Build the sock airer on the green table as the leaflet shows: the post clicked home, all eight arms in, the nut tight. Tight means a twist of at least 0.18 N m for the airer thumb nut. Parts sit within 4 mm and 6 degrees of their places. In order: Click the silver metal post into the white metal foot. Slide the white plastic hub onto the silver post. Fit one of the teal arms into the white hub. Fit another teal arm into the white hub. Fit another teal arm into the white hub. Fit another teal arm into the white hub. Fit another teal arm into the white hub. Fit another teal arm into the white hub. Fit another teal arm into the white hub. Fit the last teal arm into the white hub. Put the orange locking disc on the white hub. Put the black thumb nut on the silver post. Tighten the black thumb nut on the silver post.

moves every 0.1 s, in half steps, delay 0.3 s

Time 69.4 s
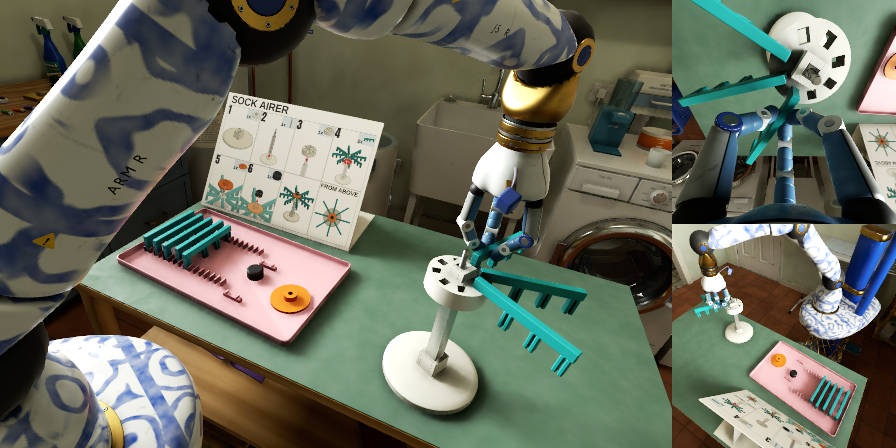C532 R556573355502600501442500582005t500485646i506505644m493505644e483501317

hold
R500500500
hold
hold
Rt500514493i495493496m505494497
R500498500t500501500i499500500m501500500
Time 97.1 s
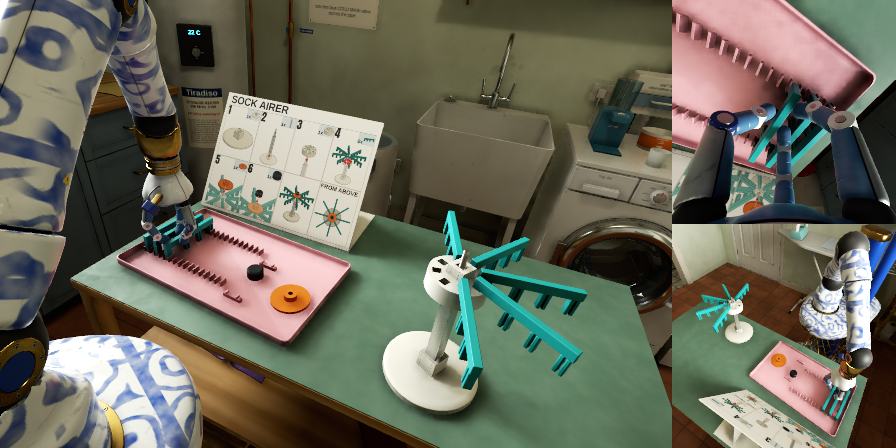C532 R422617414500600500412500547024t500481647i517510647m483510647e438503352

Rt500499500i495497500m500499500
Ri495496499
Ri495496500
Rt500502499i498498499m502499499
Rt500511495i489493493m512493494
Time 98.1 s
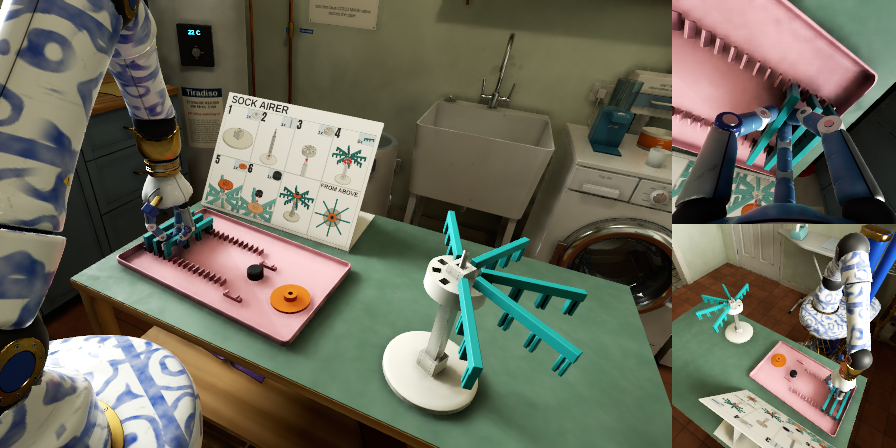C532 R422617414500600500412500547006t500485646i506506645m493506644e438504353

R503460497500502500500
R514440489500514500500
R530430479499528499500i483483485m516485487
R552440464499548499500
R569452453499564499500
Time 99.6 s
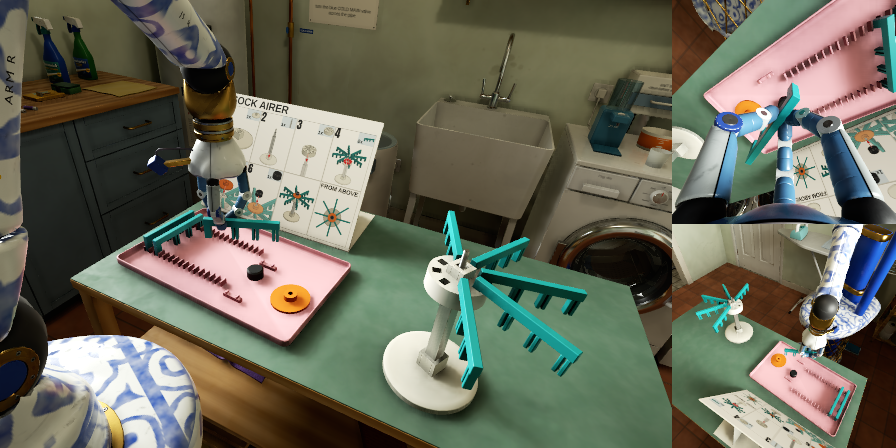C532 R456589390501600498505502600004t500485646i505505645m494505644e440485323

R579462447496574498500
R579462444497574500500
R578462445497574500500
R579462447497574500500t500522487i486482486m512484489
R579462447496572498500
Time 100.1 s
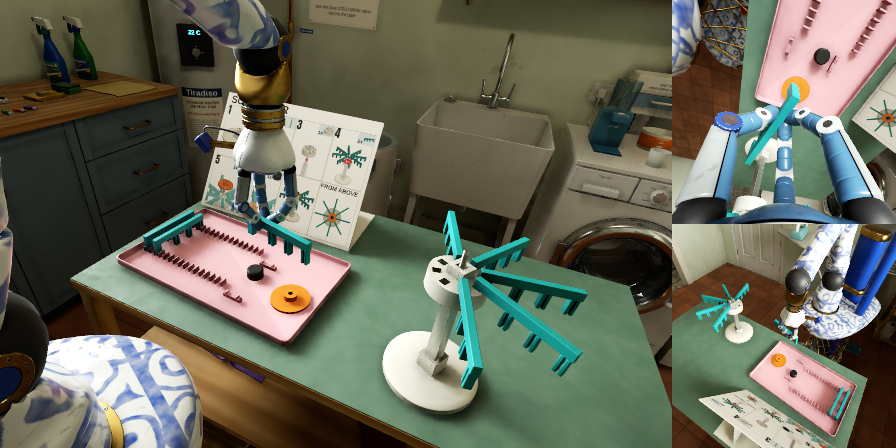C532 R477579376499600496566503575004t500485646i505505645m493505644e442483314

R580462445496574498500
R580462445497574500500i487482487
R579462444497574500500
R579466444497574500500
R580470445497572500500t500523487i488481487m511484490
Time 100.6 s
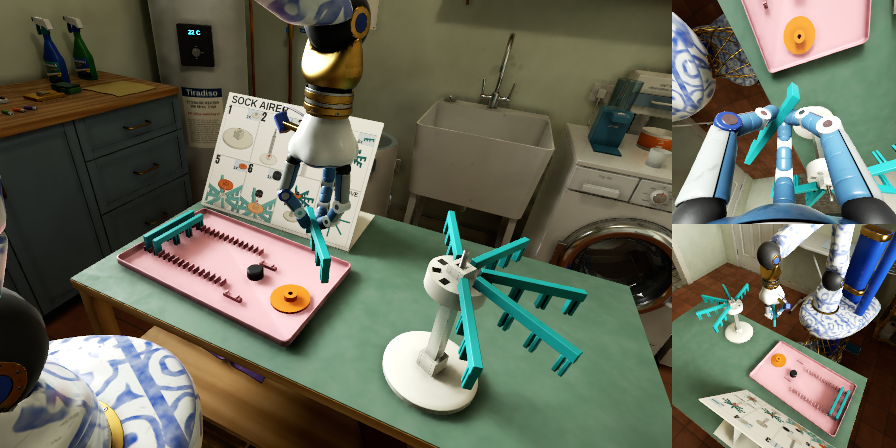C532 R498569362496600495598505517004t500485646i505505645m493505644e445482311

R582476444500574500500
R583486442500572500500
R579496444499570501500t500523486m510484489
R570506449499562501500
R547522466499542499500
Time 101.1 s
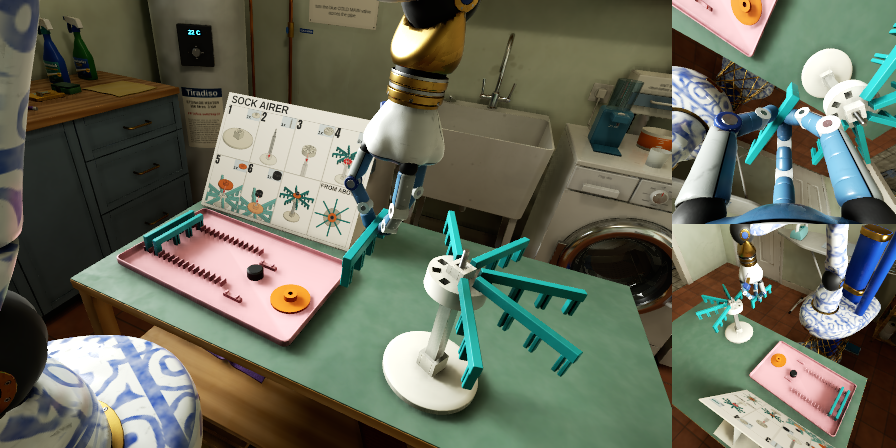C532 R519561347492600499587507452004t500484646i505504645m493504644e453484313

R523532484499520499500i489481487m509484490
R504524496
hold
Ri489482488m508483491
hold
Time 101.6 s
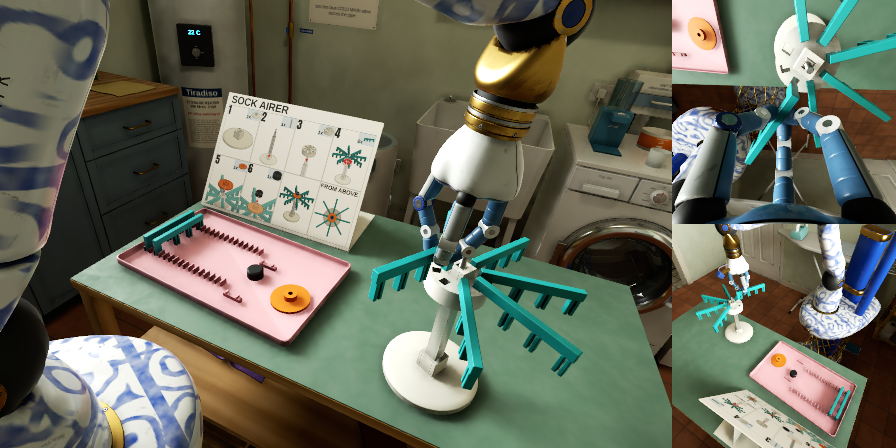C532 R534564337491600502557507418004t500484646i506504645m493504644e462488316

hold
hold
hold
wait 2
R503504500
R504508502
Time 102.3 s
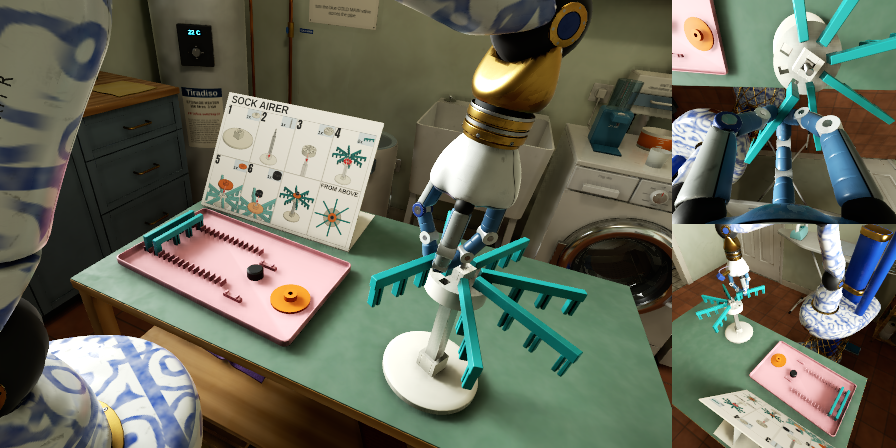C532 R534565337491600502557507418005t500484646i505504645m493504644e462488316

R504510502
R500508500
R499506499t500525485m508483490
R499506499
R499508499
R499508499
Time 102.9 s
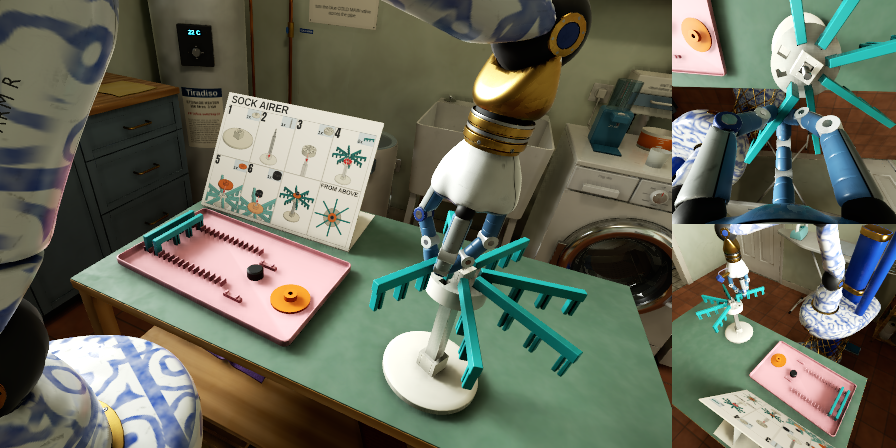C532 R534567337491600502557507418005t500484646i505504645m493504644e463489317

R500508500
R500508500
hold
hold
hold
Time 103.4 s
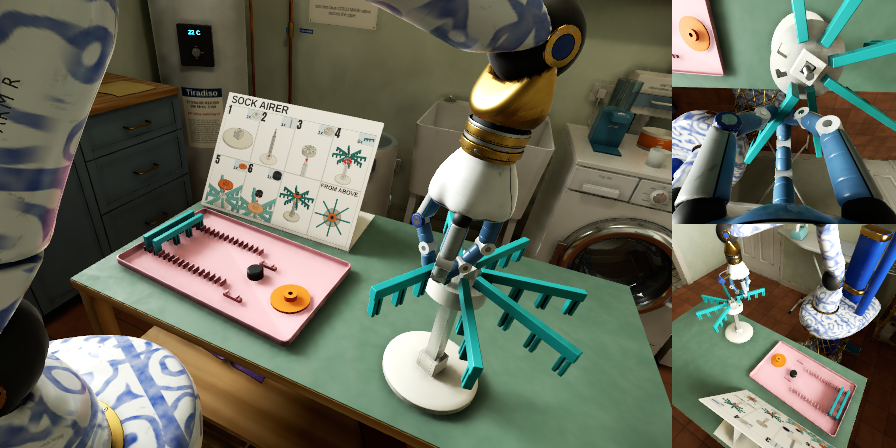C532 R534569337491600502557507418005t500484646i505504645m493504644e463489317

R500492500
R500484500
R500482500
R500484500
R500490500500498500500
hold
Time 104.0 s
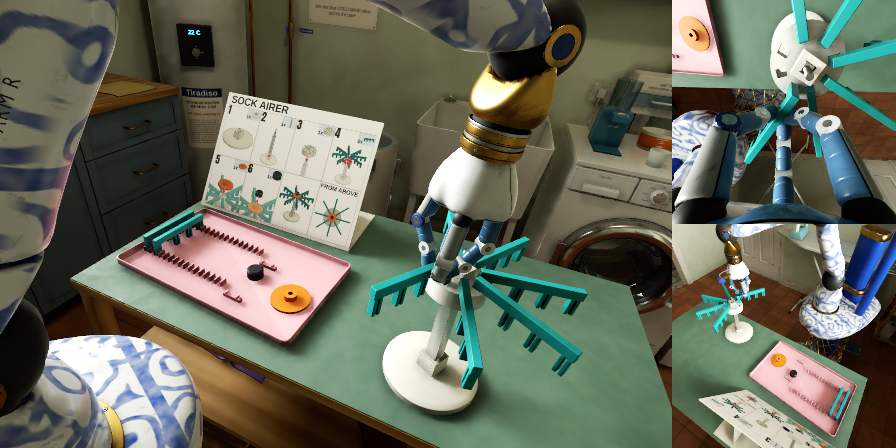C532 R534568337491600502557507418005t500484646i505504645m493504644e463489317

R500498500
Ri490482489m507483491
hold
hold
hold
R500502500
